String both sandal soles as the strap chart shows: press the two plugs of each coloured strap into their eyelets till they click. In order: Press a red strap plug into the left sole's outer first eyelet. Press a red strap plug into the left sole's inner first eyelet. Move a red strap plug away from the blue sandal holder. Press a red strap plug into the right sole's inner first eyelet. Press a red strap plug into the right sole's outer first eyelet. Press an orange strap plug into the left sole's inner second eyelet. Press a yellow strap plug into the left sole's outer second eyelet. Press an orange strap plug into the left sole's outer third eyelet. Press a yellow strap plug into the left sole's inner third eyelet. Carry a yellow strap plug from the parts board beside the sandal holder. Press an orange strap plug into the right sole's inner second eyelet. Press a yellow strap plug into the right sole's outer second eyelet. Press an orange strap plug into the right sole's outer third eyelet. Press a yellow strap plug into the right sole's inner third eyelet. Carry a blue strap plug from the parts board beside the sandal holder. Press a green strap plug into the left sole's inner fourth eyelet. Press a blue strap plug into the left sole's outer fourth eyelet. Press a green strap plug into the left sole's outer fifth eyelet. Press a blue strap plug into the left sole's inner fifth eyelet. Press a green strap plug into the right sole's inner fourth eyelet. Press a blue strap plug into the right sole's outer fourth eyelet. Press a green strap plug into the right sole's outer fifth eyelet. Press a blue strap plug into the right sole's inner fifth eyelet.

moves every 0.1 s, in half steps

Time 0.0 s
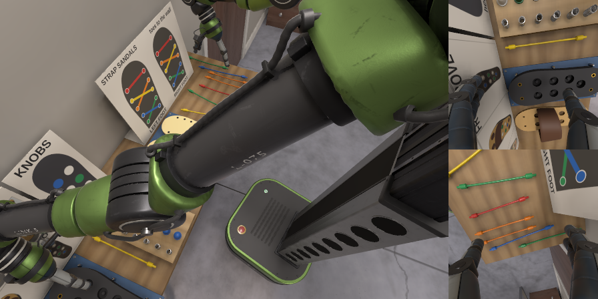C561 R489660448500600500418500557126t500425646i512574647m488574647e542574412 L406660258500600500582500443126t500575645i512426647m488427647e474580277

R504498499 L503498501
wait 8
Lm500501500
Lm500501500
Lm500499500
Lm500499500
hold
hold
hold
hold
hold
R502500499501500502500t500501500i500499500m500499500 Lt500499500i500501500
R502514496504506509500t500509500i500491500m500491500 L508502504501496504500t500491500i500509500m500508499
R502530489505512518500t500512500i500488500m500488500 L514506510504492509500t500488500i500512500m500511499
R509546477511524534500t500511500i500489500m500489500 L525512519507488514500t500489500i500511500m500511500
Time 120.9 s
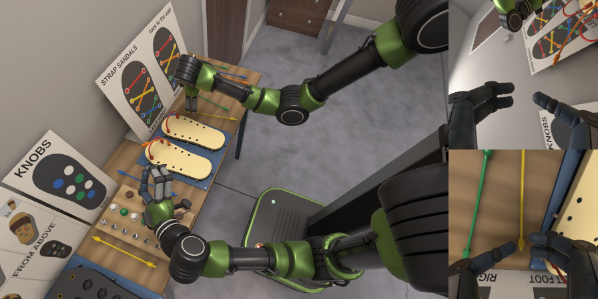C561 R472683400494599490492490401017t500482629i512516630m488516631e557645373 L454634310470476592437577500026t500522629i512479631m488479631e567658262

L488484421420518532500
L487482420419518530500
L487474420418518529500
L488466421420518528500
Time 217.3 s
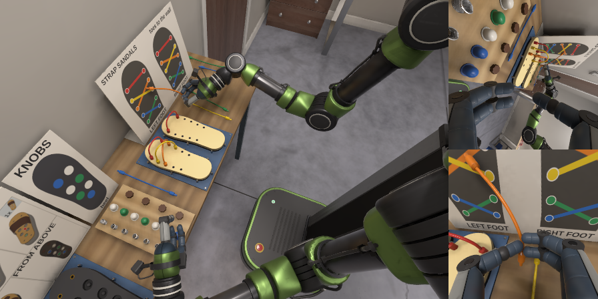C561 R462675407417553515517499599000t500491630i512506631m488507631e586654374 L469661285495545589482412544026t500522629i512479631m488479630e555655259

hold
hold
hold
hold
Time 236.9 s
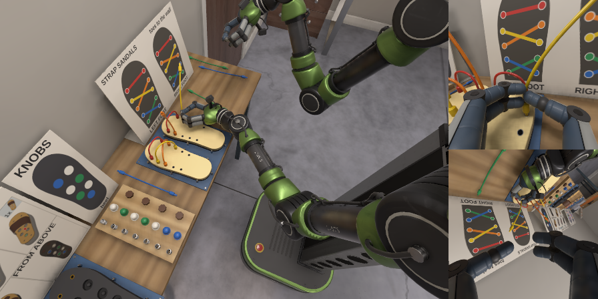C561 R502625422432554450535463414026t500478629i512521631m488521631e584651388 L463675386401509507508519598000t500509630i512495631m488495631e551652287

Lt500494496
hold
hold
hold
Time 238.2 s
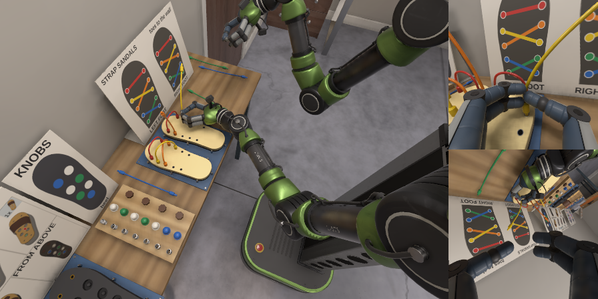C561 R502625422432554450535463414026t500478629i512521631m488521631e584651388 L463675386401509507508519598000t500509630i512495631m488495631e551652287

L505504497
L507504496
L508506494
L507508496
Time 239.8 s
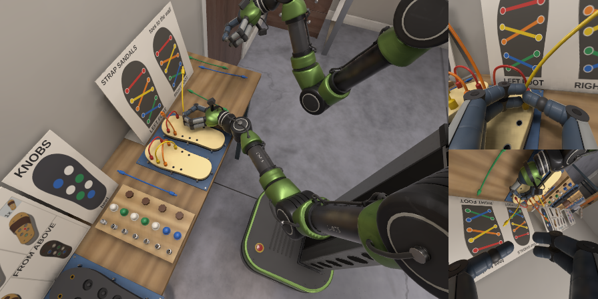C561 R502625422432553450535463414026t500478629i512521631m488521631e584651388 L464678386401508507508519598000t500508629i512495631m488493632e551652288

hold
hold
hold
hold
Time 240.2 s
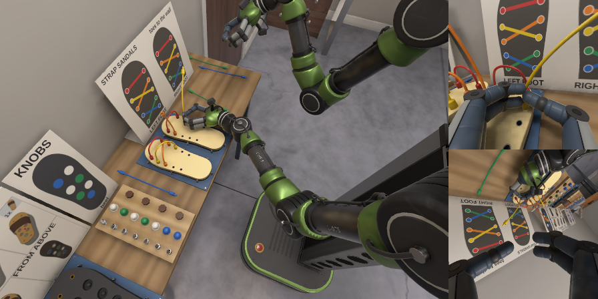C561 R502625422432554450535463414026t500478629i512521631m488521631e584651388 L464678386401508507508519598000t500508629i512495631m488493632e551652288

hold
hold
hold
Rt500496500i500504500m500504500 L501504494
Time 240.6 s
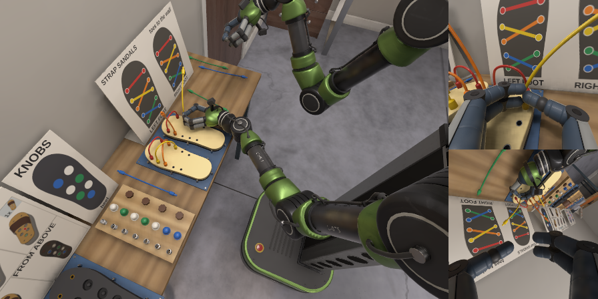C561 R502625422432554450535463414026t500478629i512521631m488521631e584651388 L464678386401508507508519598000t500508629i512495631m488493632e551652288

Rt500493500i500506500m500507500 L502498496t500500498i500500498m500503497
Ri500506500m500506500 L502496496t500508500i500491500m500493499
L504498495t500514500i500484500m500489498
L508498494t500514501i500484500m500487499
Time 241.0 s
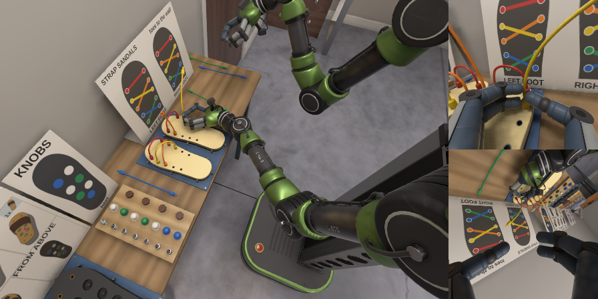C561 R501625422432554450535463414039t500471629i512527631m488527631e584651388 L464678386401509507509519598008t500514629i512489630m488489630e552652287

R502496496501500502500 L514494495i500489500m500490500
L525494495t500503500i500495500
L538492496i500499500
L552484494
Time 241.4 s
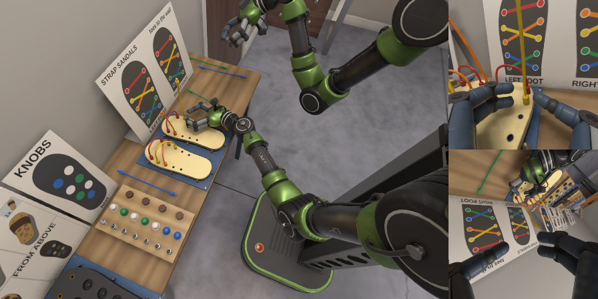C561 R501625422432553450535463414040t500471629i512528631m488528631e584651388 L467677386401509507509519598026t500522629i512478630m488479630e553652286

L559474491498500501500
L561458476488500508500
L556442462474502515500
L540436449461502521500
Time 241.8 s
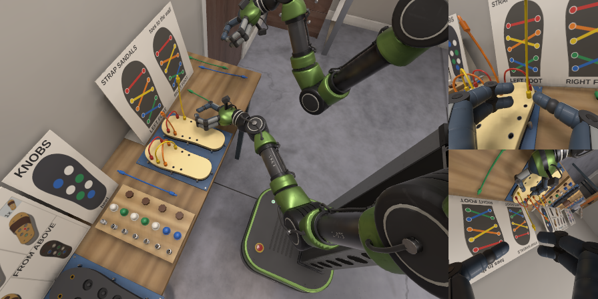C561 R501625422432553450535463414040t500471629i512528631m488528631e584651388 L477671383400506507508525596026t500522629i512479630m488479630e557654280

L522436444455504523500
L509440441452506522500
L500442442452508522500
L495442443451510521500
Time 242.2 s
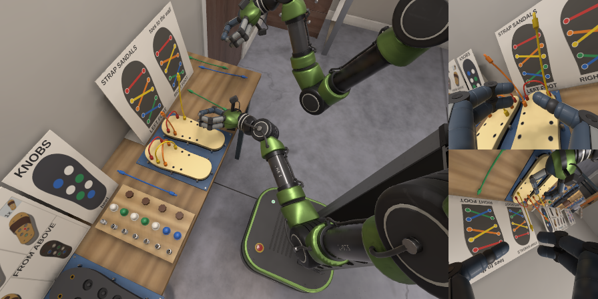C561 R501625422432553450535463414040t500471629i512528631m488528631e584651388 L480661373401495510507551586026t500522629i512479630m488479630e560655270

L491444443450512522500
L489446445449514520500
L488448446449516520500
L485448445450516519500
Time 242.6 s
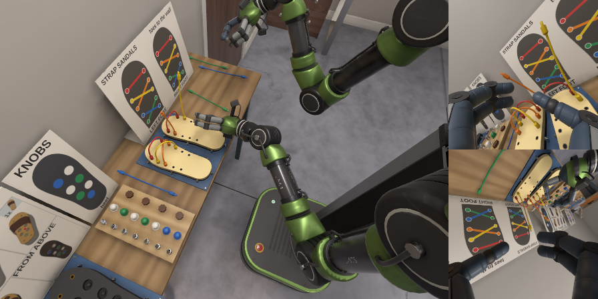C561 R501625422432553450535463414040t500471629i512528631m488528631e584651388 L479652366402489519506572569026t500522629i512479630m488479630e563656261

R498500494500502500500 L483450446450518519500
R483504478507510503500 L483452446450520519500
R463510455512520507500 L483454446453524520500
R440520429517532510500 L482454445453524520500
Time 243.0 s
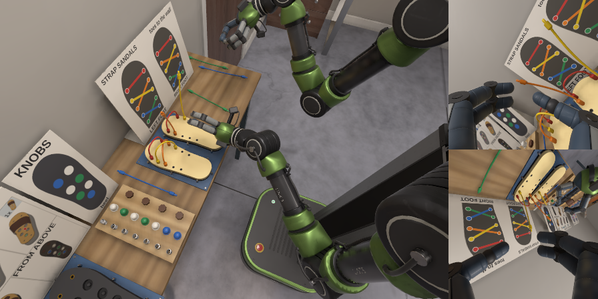C561 R499626419429554454531466411040t500471629i512528631m488528631e585652385 L475643356408486536503591542026t500522629i512479630m488479630e566655255

R428528411521540513500 L481456443453526520500
R426532405522542514500 L481456440453526520500
R431534409524540518500 L481460440454528521500
R439530413525536522500 L481462440454528521500
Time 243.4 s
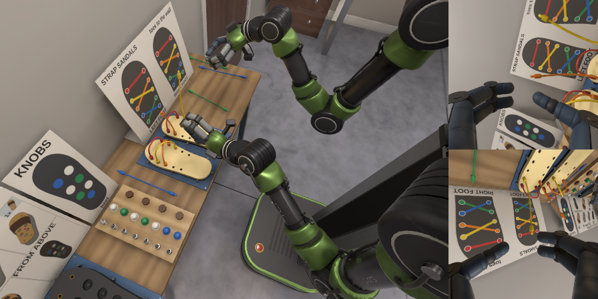C561 R486631405417552479511479403040t500471629i512528631m488528631e592655370 L472636347416489553497599515026t500522629i512479630m488479630e571655252

R445528419526532524500 L481466440455528523500
R449526421527528525500 L481468436454528524500
R452526421530524526500 L481470433454528524500
R455528422531524528500 L478474428454530524500
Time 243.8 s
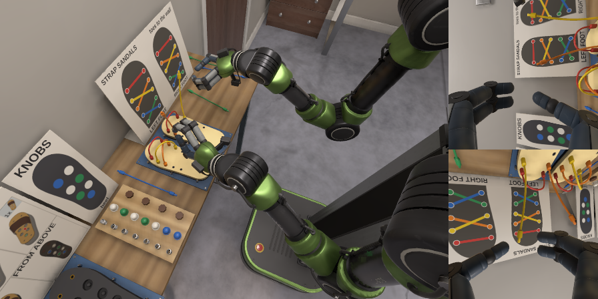C561 R476636392409542502496495400040t500471629i512528631m488528631e600656365 L469631336428495569484598490026t500522629i512479630m488479630e574655254

R456532421531522528500 L477478426454530524500
R459538421530522530500 L476484422452532525500
R462542419532522534500 L474486419451532528500
R469546415537522538500 L471490414451534528500
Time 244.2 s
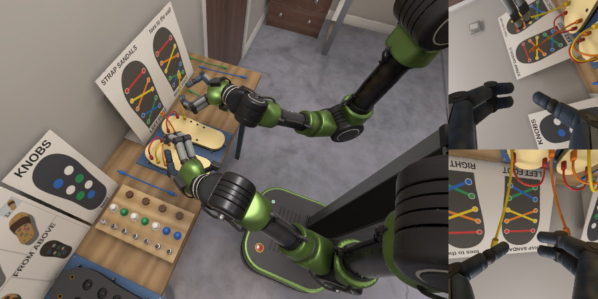C561 R469642379405524520482511402040t500471629i512528631m488528631e600656364 L465628324442506581466589469026t500522629i512479630m488479630e571655259

R476546410541520543500 L468492410450534526500
R481540411541514543500 L467494404449536527500
R485534421538508539500 L466494400447540529500
R484520444530502530500 L465494394445544530500
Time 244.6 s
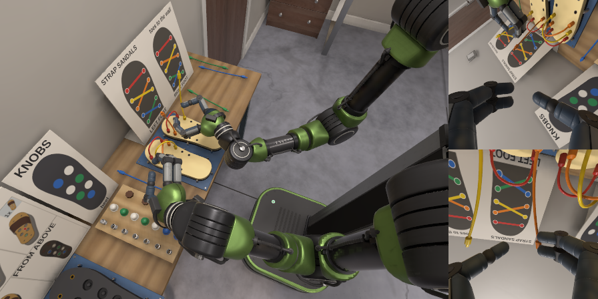C561 R465649365406495532468527409040t500471629i512528631m488528631e593655361 L459627308458523588445570455026t500522629i512479630m488479630e560656262

R482512466521500520500 L463492392444546528500
R486504486 L465490401449544525500
L469488415457540522500
R500498500 L476486436466532518500
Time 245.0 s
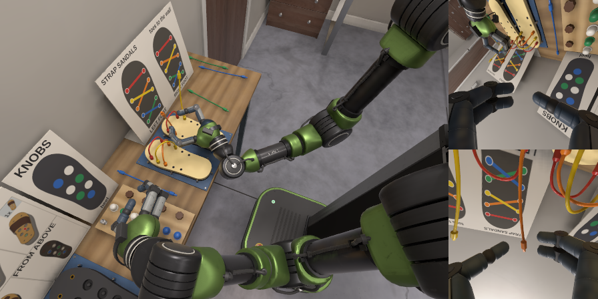C561 R462650360406484532465532412040t500471629i512528631m488528631e588654359 L453627290476544586424546455026t500522629i512479630m488479630e542653259

L484488455476524514500
L492492477486514507500
hold
L502498499
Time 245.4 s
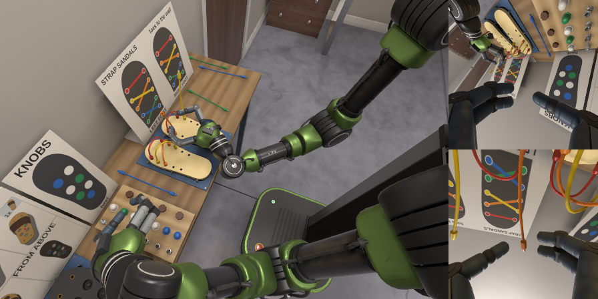C561 R462650360406484531465532412040t500471629i512528631m488528631e588654359 L451626284482552583416537459026t500522629i512479630m488479630e535651257

hold
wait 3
R503498505 L503498505
R504498507 L504498507
hold
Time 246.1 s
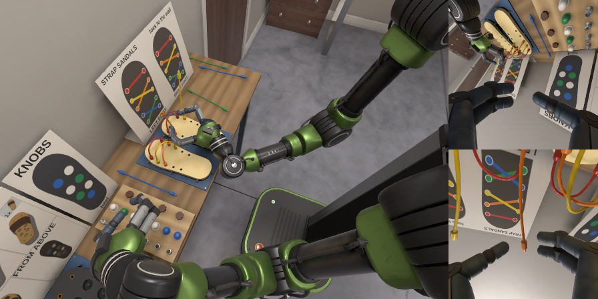C561 R462650360406484531465532412040t500471629i512528631m488528631e588654359 L451626285482553583416537459026t500522629i512479630m488479630e535651257

hold
R503500501
hold
Rt500501500i500498500m500498500
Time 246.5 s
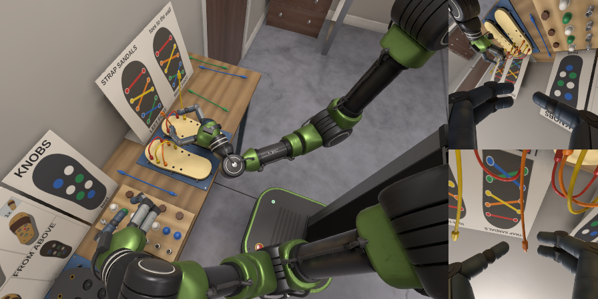C561 R462650361406484531465532412040t500471629i512528631m488528631e588654359 L451626285482553583416537459026t500522629i512479630m488479630e535652257

R494496502501504504500t500505500i500495500m500495500
R481494503500512507500i500495500m500495500
R467492508499516510500t500505500i500495500m500495500
R459492511499516510500t500505500i500495500m500495500
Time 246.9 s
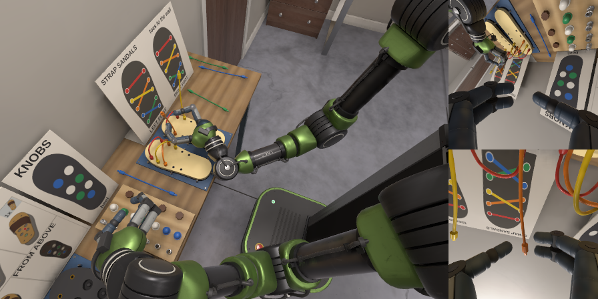C561 R458650361409481537458531414029t500476629i512523631m488522631e583653357 L451626285482553583416537459026t500522629i512479630m488479630e535652257

R463492513500512507500t500505500i500495500m500495500
R472492512t500505500i500495500m500495500
R484494508t500505500i500495500m500495500
Rt500505500i500495500m500495500
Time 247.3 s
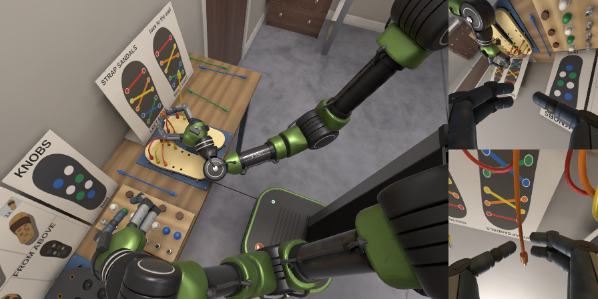C561 R453648363411478541454530416018t500482629i512517631m488517631e575651354 L451626285482553583416537459026t500522629i512479630m488479630e535652257

Rt500505500i500495500m500495500
Rt500505500i500495500m500495500
Rt500505500i500495500m500495500
Rt500505500i500495500m500495500
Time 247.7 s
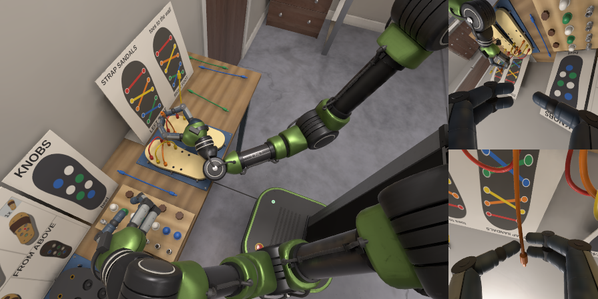C561 R453649363411479541454530416006t500488629i512511631m488511631e575651354 L451626285482553583416537459026t500522629i512479630m488479630e535652257

Rt500505500i500495500m500495500
Rt500505500i500495500m500495500
Rt500505500i500494500m500500499
Rt500501499i500494499
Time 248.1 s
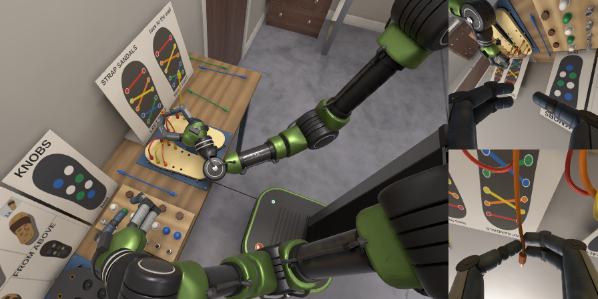C561 R453649363411479541454530416002t500490631i512508632m488510632e575651354 L451626285482553583416537459026t500522629i512479630m488479630e535652257

Rt500502498i500498498m500497498
Rt500504497i500497497m500494498
Rt500505497
R504498502498500504500
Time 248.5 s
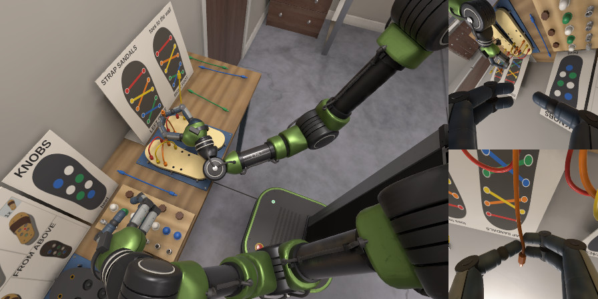C561 R453649363411478541454530416002t500490630i512508631m488508631e575651354 L451626285482553583416537459026t500522629i512479630m488479630e535652257

R507498507489504512500
R511498512476506521500
R515498519459510535500
R517500522445514544500
